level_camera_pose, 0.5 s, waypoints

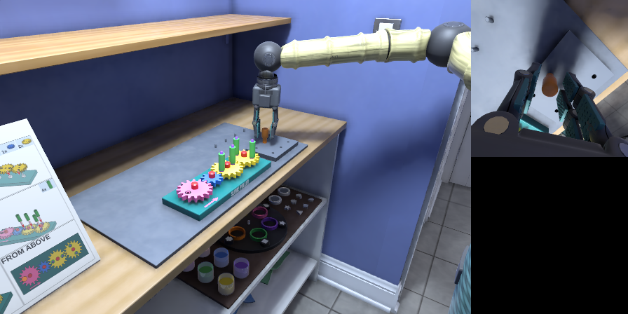R 97 424 1026, 0 100 0, 98 0 -22, 37. Base. Camera 491, 0 45 89, 100 0 0
R524606506500600500598500478037 B500500500

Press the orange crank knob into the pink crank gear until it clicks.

R524606507500600500598500478000
